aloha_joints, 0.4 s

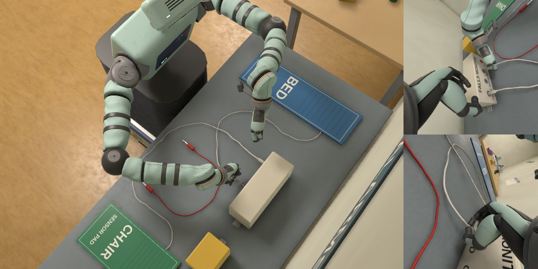R joints 84 74 -68 91 132 -56 -58, 620 -225 831, 36 0 -93, -1 100 0, 0, tips 15 30 90, 16 44 92, 6 38 53. L joints 107 28 -51 75 99 -90 28, 612 -85 985, 18 9 -98, -45 89 0, 14, tips 14 -21 90, 14 -59 91, 5 -36 62. Torso joints 123. Base. Camera 882 -588 2280, -30 27 -92, 77 64 -6
[1.864, 0.480, -0.898, 1.313, 1.731, -1.574, 0.490, 0.17, 0.014, -0.021, 0.090, 0.014, -0.059, 0.091, 0.005, -0.036, 0.062, 1.472, 1.294, -1.190, 1.589, 2.298, -0.983, -1.010, 0.00, 0.015, 0.030, 0.090, 0.016, 0.044, 0.092, 0.006, 0.038, 0.053, 0.123, 0.000, 0.000, 0.000]

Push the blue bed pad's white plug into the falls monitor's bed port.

[1.864, 0.480, -0.898, 1.313, 1.731, -1.574, 0.490, 0.18, 0.014, -0.021, 0.090, 0.014, -0.059, 0.091, 0.006, -0.036, 0.062, 1.477, 1.271, -1.186, 1.549, 2.305, -0.999, -1.020, 0.00, 0.015, 0.036, 0.088, 0.017, 0.039, 0.089, 0.006, 0.037, 0.053, 0.123, 0.000, 0.000, 0.000]
